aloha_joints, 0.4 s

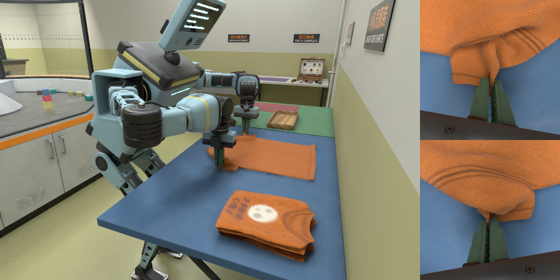R joints 120 49 -90 125 -93 89 -13, 425 -193 25, 0 0 -100, 100 -1 0, 3. L joints 116 48 -85 124 86 -92 -15, 426 189 27, 0 0 -100, -100 1 0, 6. Torso joints 318. Base. Camera 705 -1007 439, -34 87 -35, 93 36 0
[2.023, 0.839, -1.482, 2.167, 1.501, -1.611, -0.262, 0.05, 2.099, 0.853, -1.576, 2.178, -1.624, 1.556, -0.235, 0.02, 0.318, 0.000, 0.000, 0.000]

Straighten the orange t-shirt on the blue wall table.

[2.064, 0.855, -1.446, 2.151, 1.563, -1.660, -0.227, 0.07, 2.143, 0.874, -1.537, 2.166, -1.556, 1.605, -0.210, 0.00, 0.318, 0.000, 0.000, 0.000]
